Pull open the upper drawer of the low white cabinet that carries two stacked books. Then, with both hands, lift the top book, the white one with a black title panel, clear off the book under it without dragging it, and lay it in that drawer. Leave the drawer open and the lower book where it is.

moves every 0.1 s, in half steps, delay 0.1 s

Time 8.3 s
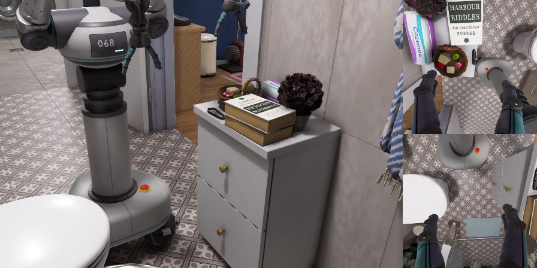C526 R462573500500600500585500553083t500450596i508549597m492549597e410509498 L523554534500600500415500448083t500550596i508451597m492451597e469502546

hold
R500506500 L500506500
R500518500e500518500 L500518500e500518500
R500534500e500536500 L500534500e500536500
R500546500e500544500 L500546500e500544500
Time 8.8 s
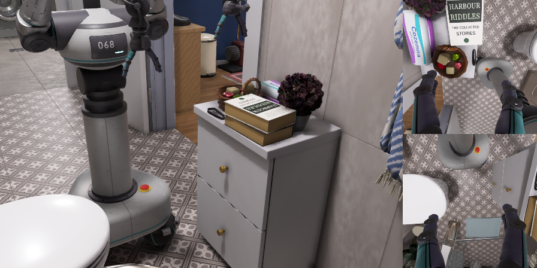C526 R462577500500600500585500553083t500450596i508549597m492549597e410512498 L523558534500600500415500448083t500550596i508451597m492451597e469506546

R500548500e503544500 L500548500e501542499
R499544501e500542500 L499544501e500542500
R499538501e497542500 L499538501e499542501
R500528500e496538502 L500528500e499540501
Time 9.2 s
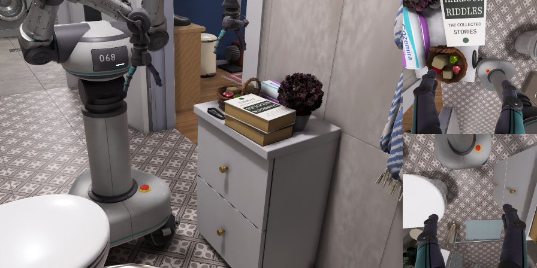C526 R461587500500600500585500553083t500450596i508549597m492549597e410522498 L523568534500600500415500448083t500550596i508451597m492451597e469515546

Re497520500 L500514500
R500502500
hold
hold
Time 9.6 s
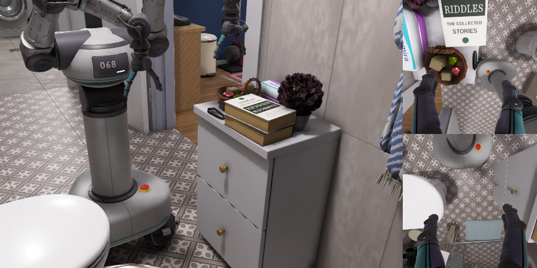C526 R462588500500600500585500553083t500450596i508549597m492549597e410524498 L523570534500600500415500448083t500550596i508451597m492451597e469518546

L500500500
R500500500501500499500t500502500i500499500m500499500 L499502499t500498500i500502500m500502500
R504496504508504494500t500505500i500495500m500495500 L493510499499504499500t500495500i500505500m500505500
R512494508515508489500t500508500i500492500m500492500 L486520498498508496500t500492500i500508500m500508500
R518490510521512486500t500504500i500496500m500496500 L477532495497510494500t500490500i500510500m500510500
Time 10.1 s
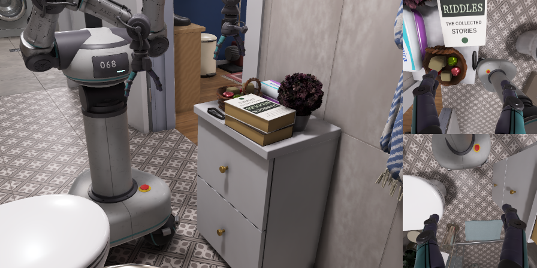C526 R462588501502600503586497552083t500452596i508547597m492547597e410525497 L522571534500600500414500448083t500548596i508453597m492453597e469518546

R519486509525514485500t500503500i500496500m500496500 L470542494497512494500t500489500i500511500m500511500
R520484507526514483500t500502500i500496500m500496500 L464554492497516492500t500491500i500511500m500511500
R520482505526514483500t500503500 L461564489495518488500t500493500i500511500m500511500
R519480503526516483500t500503500 L458576487495518485500t500495500i500511500m500511500e482498508
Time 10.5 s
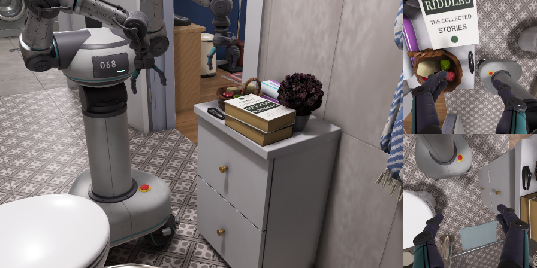C526 R467585503516596521589477539071t500458596i508540597m492540597e407527491 L515582532507600497409504458057t500535596i508467597m492467597e462518545

R518478500528516484500t500504501i500497501m500497501 L455584484493518483500t500495500i500504500m500504500e496498507
R518478498528516484500t500519500i500485500m500485500 L458590481491516481500t500494500i500505500m500505500e513500498
R517478493526516483500t500500499i500500499m500500499 L463594478492512476500t500493500i500504500m500504500e538506491
R517476491525518485500t500507500i500494500m500494500 L470596476494510473500t500499499i500505499m500505499
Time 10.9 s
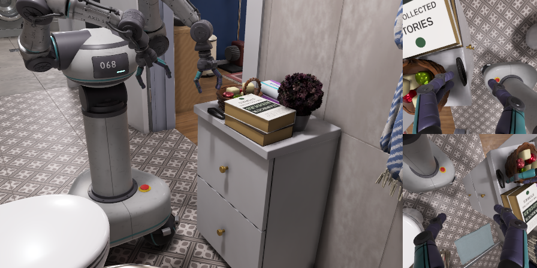C526 R471580503530588537589460522052t500469597i508532598m492532598e403531486 L506601528519598490406515470043t500529596i508474597m492474597e465518545

R515476489526518486500t500491499i500508499m500508499 L476596476496508472500t500482496i500518496m500518496
R513474485526518486500 L483596477496504469500t500499500i500501500m500501500
R512474481526518486500 L489594474498502466500t500499501
R512476478526518486500 L494586473502502464500t500505501
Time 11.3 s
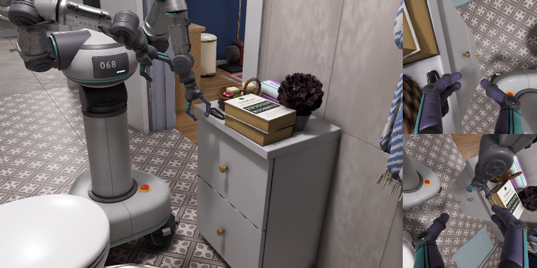C526 R475575500545575548585448501063t500463597i508537597m492537597e400534481 L502622523539591487410535473025t500520595i508484596m492484596e483531534

R510474477526520486500i500501500m500501500 L498578479507502466500e483598420
R509474473525520487500 L501570484511500467500i500498500m500498500e484592440
R507476471525520487500 L504562487515500468500e488588457
R505476467525520487500 L507556490517500469500e488582468
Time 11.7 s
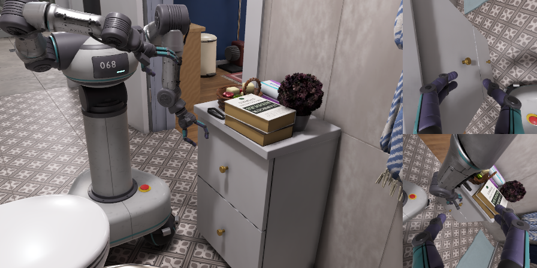C526 R477569495559560554578442478066t500461596i508539597m492539597e396538477 L502639519561579492422558478034t500523596i508478597m492478597e480552520

R502476464525520487500 L508550494517500472500e495580479
R502478462525522487500 L511544497517500475500e502572489
R501478460526522489500 L513540498517500478500e503568494
R499480456526520489500e488514492 L514534499516500482500e508558500
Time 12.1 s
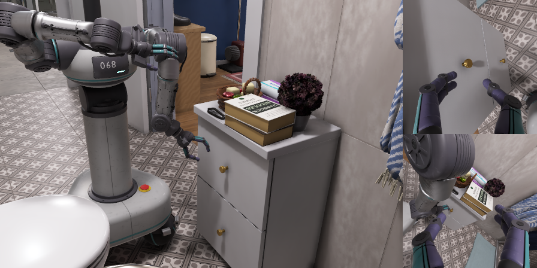C526 R478564487573543553567442455066t500461596i508539597m492539597e391543473 L504649517575566502435575486035t500524596i508477597m492477597e479568517

R496482453524520489500e478522486 L517530499513500485500e514550505
R492482452524522489500 L521526500509500487500e509542505
R490486451524522489500 L520520502505502491500e506532505
R492488458519518491500 L513512501503502497500
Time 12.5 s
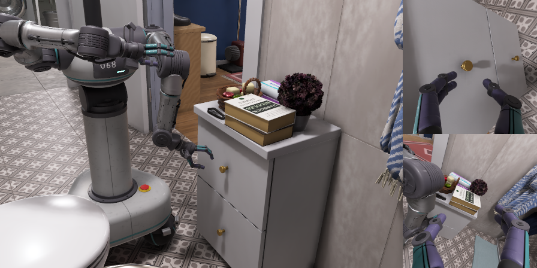C526 R477560478583529548556447437066t500461596i508539597m492539597e388546471 L508655518582557508443582493035t500524596i508477597m492477597e481576518

R494490468515514495500
R495496482508508497500
R497498494
hold
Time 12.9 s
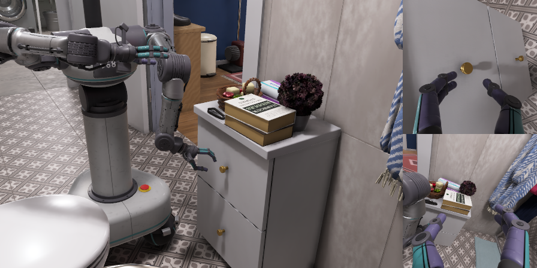C526 R476558471589520542546452425066t500461596i508539597m492539597e385549469 L509657518582556508444583495035t500524596i508477597m492477597e482578519

hold
L513506501
L527514500
L535520500
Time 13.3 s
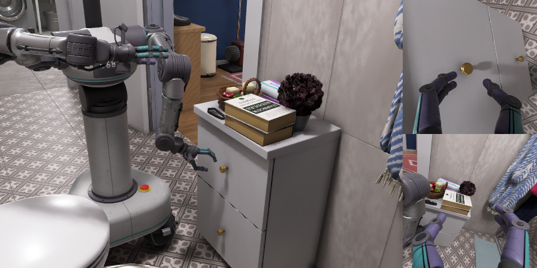C526 R476558470589520542546452425066t500461596i508539597m492539597e385549469 L511658518582556508444583495035t500524596i508477597m492477597e483579519

L537520501
L530516503
L520512502
hold
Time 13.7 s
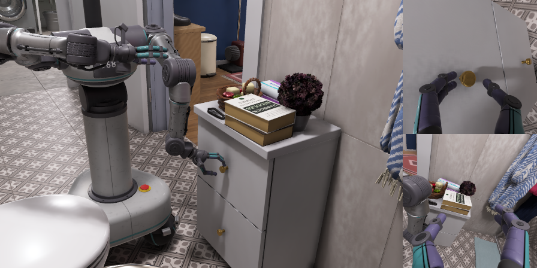C526 R476558470589520542546452425066t500461596i508539597m492539597e385549469 L518662518582556508444583495035t500524596i508477597m492477597e486583521

L503502500
hold
Lt500497500i500504500m500504500
Lt500493500i500507500m500507500
Lt500490500i500510500m500510500
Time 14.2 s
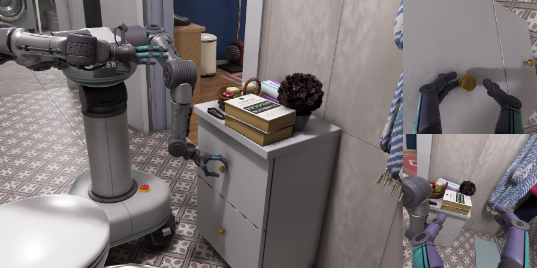C526 R476558470589520542546452425066t500461596i508539597m492539597e385549469 L519662518582556508444583495032t500522596i508479597m492479597e486583521

Lt500494499i500504499m500504499
Lt500481492i500515495m500515495
Lt500471480i500525487m500525487
Lt500468471i500530481m500531480
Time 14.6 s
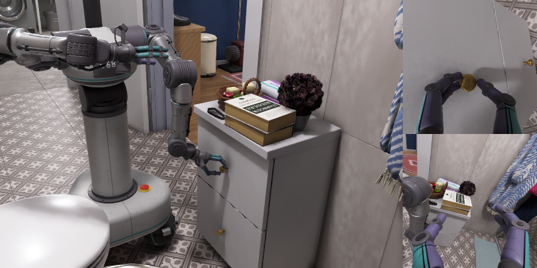C526 R476558470589520542546452425066t500461596i508539597m492539597e385549469 L519662518582556508444583495012t500510594i508487596m492485596e486583521

Lt500474477i500526484m500531480
L491500498t500473478i500527484m500531480
L481500491t500474479m500531481
R500500500 L465500482t500474480i500526485m500530482
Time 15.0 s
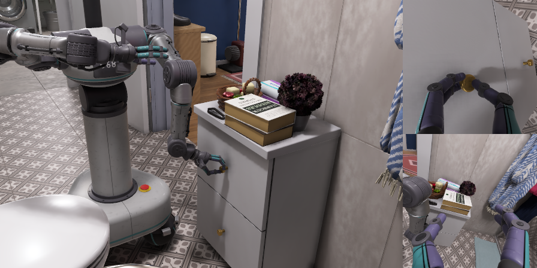C526 R476558470589520542546452425066t500461596i508539597m492539597e385549469 L518662517582556508444583495009t500508593i508489595m492486596e486583521

L452500473t500475481i500525485m500529482
L437500465t500476482i500524486m500528483
L427500458t500478485i500522488m500527485e470514492
L423500454t500480487i500521489m500525486e476522497
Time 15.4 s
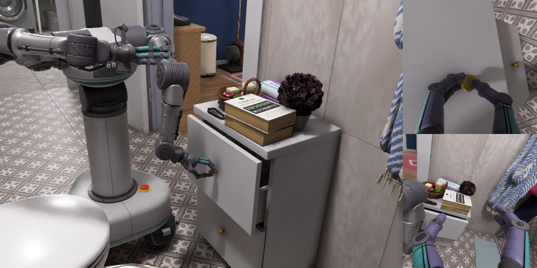C526 R476558470589520542546452425066t500461596i508539597m492539597e385549469 L506662510582556508444583495009t500508593i508489596m492486596e479585519

L420500455t500481488i500520490m500524487e477530501
L421500456t500481489i500519491e475536504
L424500456t500482489i500518491m500523488e471538506
L432500462t500483490e463536505
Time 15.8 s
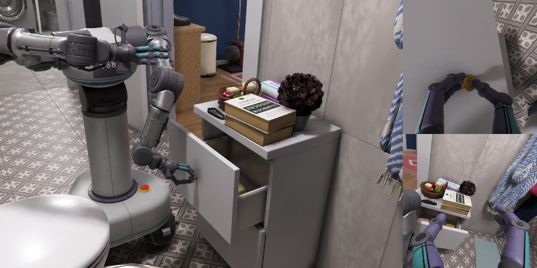C526 R476558470589520542546452425066t500461596i508539597m492539597e385549469 L492662501582556508444583495009t500508594i508489596m492486596e476589519

L442500469t500484491i500517492m500522489e461532505
L455502475i500516492e465526506
L467500483t500485492m500521490e472520504
L478500491t500492497i500508497m500511496e482514502
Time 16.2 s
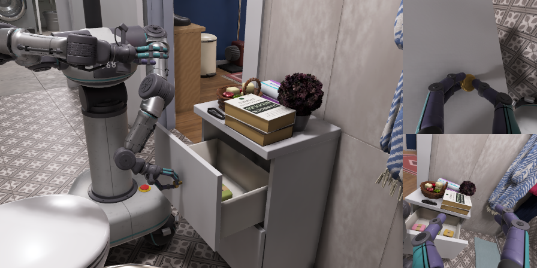C526 R476558470589520542546452425066t500461596i508539597m492539597e385549470 L481662494582556508444583494010t500508594i508489596m492486597e468597521

Lt500500499i500501500m500501500
Lt500501500i500499500m500499500
hold
L497500500t500502500i500500499m500501499
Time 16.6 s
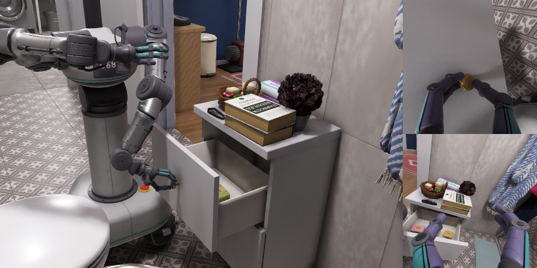C526 R476558470589520542546452425066t500461596i508539597m492539597e385549469 L479662494582556508444583495013t500509594i508486597m492483597e467597521

Lt500502500m500501499
Lt500506501i500497500m500497499
Lt500509502i500493500m500494499
L500500500t500510502i500491500m500494499
Li500494500m500497500
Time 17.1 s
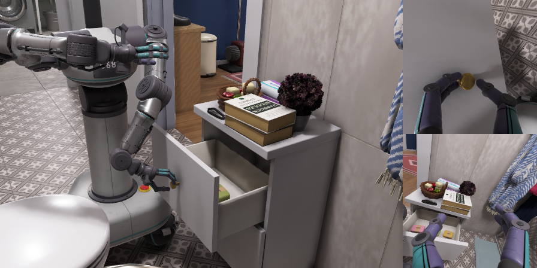C526 R476558470589520542546452425066t500461596i508539597m492539597e385549469 L479662494582556508444583495024t500516595i508482596m492479596e466597521

Li500498500
Lt500502500m500501500
L493500499m500501500
L480500495t500501500
L474494493496502502500e492506503
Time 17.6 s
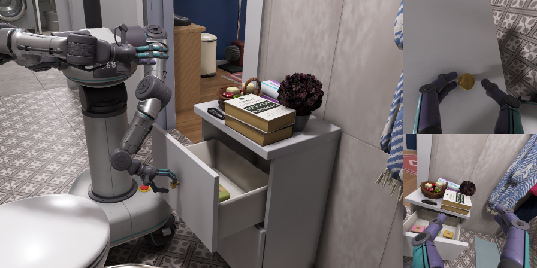C526 R476558470589520542546452425066t500461596i508539597m492539597e385549470 L479662494582556508444583495032t500521596i508478596m492478596e466598521

L480486495490506505500
R503500500506502500500t500496500i500503500m500503500 L487476496485510508500t500504500i500496500m500497500
R508500497513504498500t500493500i500507500m500507500 L487468496479512511500t500508500i500493500m500493500
R515500495518508498500t500490500i500510500m500510500 L491462498475514513500t500511500i500490500m500490500
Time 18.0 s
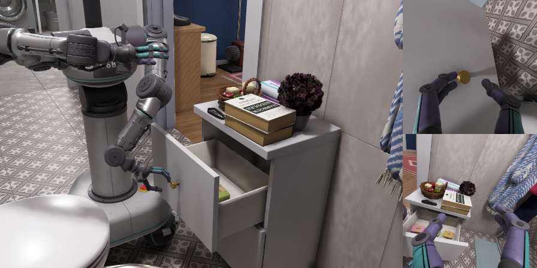C526 R476558470589519542546453424068t500460596i508539597m492539597e385549469 L474659492581559500441580492033t500522596i508478596m492478596e468595520

R521502492525510496500 L494460497474516514500t500512500i500489500m500488500
R525506490528510496500 L496458499472516516500t500512500i500488500m500488500
R525508490531510496500 L499458499472516516500t500512500i500488500m500488500
R526508492534510495500 L500458500475516515500t500512500i500488500m500488500
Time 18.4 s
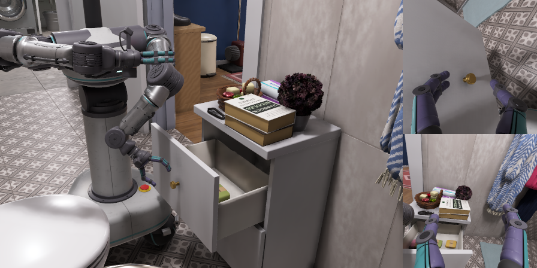C526 R481559468592508538538469413083t500450596i508549597m492549597e389555468 L472650491572566476430570483062t500537596i508464597m492464597e479582518

R526510492535510497500 L500456500475516515500t500511500i500488500m500489500
R527512494534510498500 L501456499474516517500i500492500
R527514497534508498500 L504456498474514517500
R527516497534508498500 L506454500474514517500m500499500
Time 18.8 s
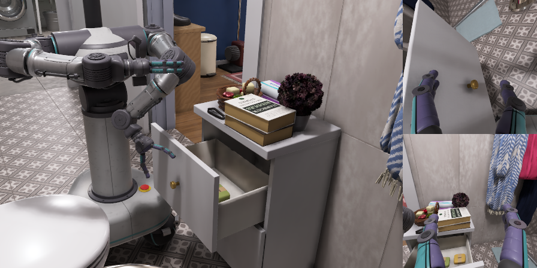C526 R487561467595498532532492405083t500450596i508549597m492549597e393561467 L472640490559567455420557480083t500549596i508451597m492451597e487573520

R527518497534508501500 L507452501474516517500
R527518500534506501500 L510452501475516518500
R527520503534506501500 L513450501475514518500
R527522506534506501500 L517448502476514521500
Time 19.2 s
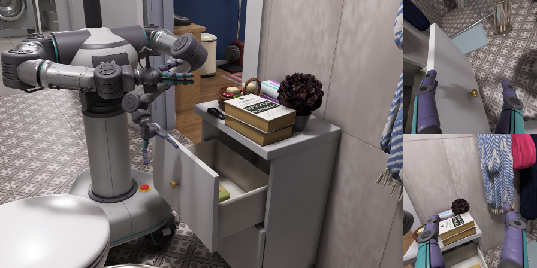C526 R493565466596491525527517405083t500450596i508549597m492549597e398567468 L474630490544563436411541480083t500550596i508450597m492451597e496564526

R526522507536504502500 L521444503477514522500
R526524510536504502500 L530440503479514524500
R526524510536504502500 L538434505482512526500
R526524513534502504500 L551430509489510527500
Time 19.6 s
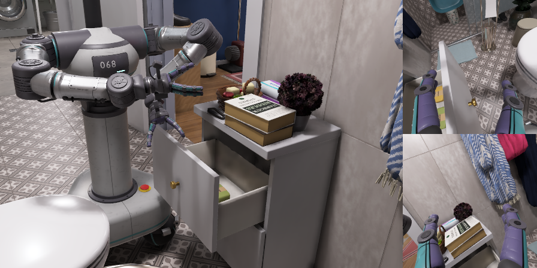C526 R499570468597486519523542412083t500450596i508549597m492549597e403574470 L479617491526558422404522484083t500550596i508451597m492451597e509555542

R526526516534502504500 L564428512497506527500
R526526518536502502500 L574432516504502528500
R525526520534500504500 L582440520513500528500
R524526521533500505500 L580450521518498525500
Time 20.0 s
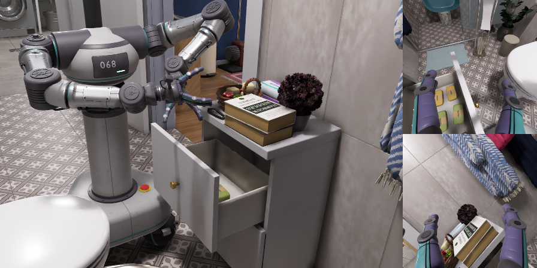C526 R504575471598485514521562424083t500450596i508549597m492549597e407579472 L492604493513560421401504487083t500550596i508451597m492451597e515547563

R522524523533500505500 L576458523521494524500
R521524524531500504500 L578464524522490523500
R521524524531498504500 L581466527521486519500
R521524527533498505500 L581468530522484517500
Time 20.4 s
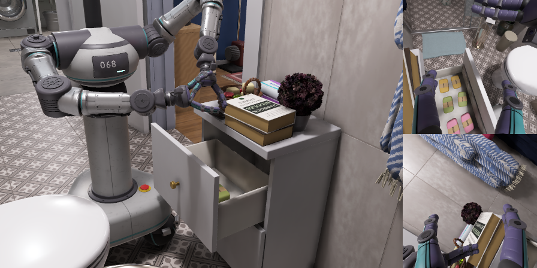C526 R509581476598486511518579442083t500450596i508549597m492549597e412585476 L509595499503573431402488482083t500550596i508451597m492451597e503527570

R521522533534498507500 L578474533524484519500
R522522536534498507500 L576482539525484517500
R522522536534496507500 L574488543525482517500
R520522537533496505500 L570492545522480517500
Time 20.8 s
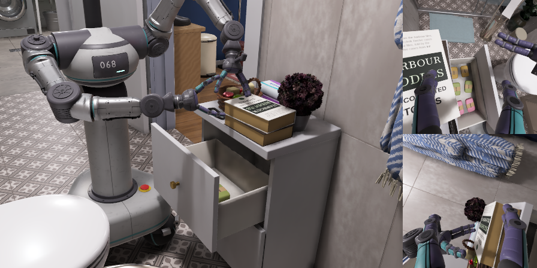C526 R515586484599488509514593467083t500450596i508549597m492549597e417592482 L528589507501584446408479466083t500550596i508451597m492451597e489522552

R517518537531496504500 L566496543519480517500
R515514535529496504500 L557498541515482513500
R513512528523496505500 L543500533510484509500
R509508519516498503500 L528500523507488507500
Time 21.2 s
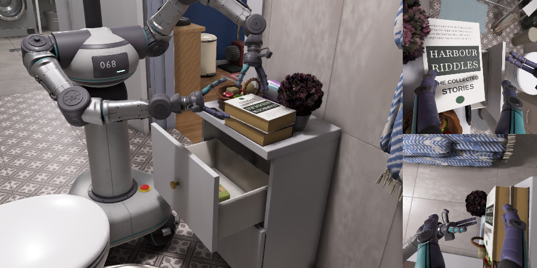C526 R518590491599490510511599490083t500450596i508549597m492549597e420596487 L542588517497591458417474450083t500550596i508451597m492451597e495527551

L515500511
R500500503
hold
hold
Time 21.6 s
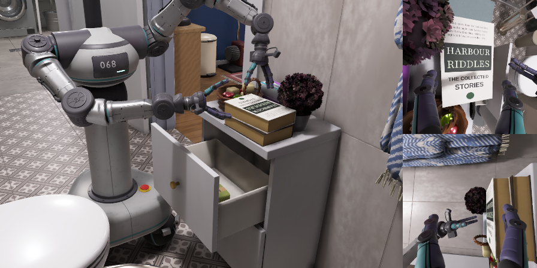C526 R519591493599490510510599495083t500450596i508549597m492549597e421597489 L544589519497592460420474447083t500550596i508451597m492451597e496528550

R509504508501498501500 L501514499496500499500
R519508515503496506500 L504528498494500497500
R528510520503496506500 L504536498496500496500
R529512521502498504500 L504540496
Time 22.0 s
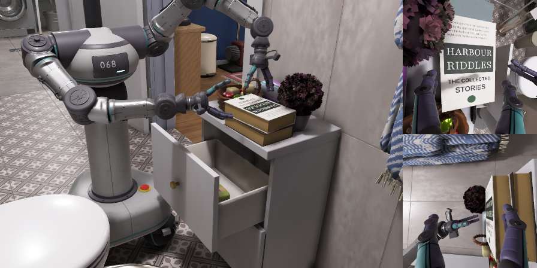C526 R521592495599492511508600496083t500450596i508549597m492549597e423595489 L545592519498591458420473447083t500550596i508451597m492451597e498529551

R527510521503498503500 L505540494499500499500
R522506517501498501500 L507534493499500499500
R515504513 L504524496
R510502509 L501516496
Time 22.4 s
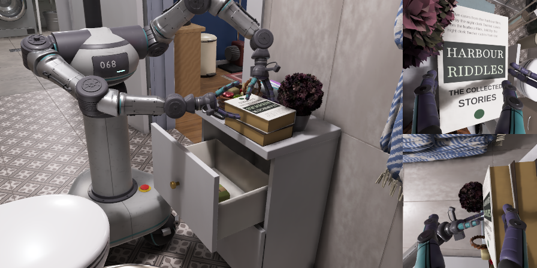C526 R527594499599494513506600497083t500450596i508549597m492549597e430589495 L546601517499590456419474448083t500550596i508451597m492451597e502533550

L500510497
hold
hold
L500498500
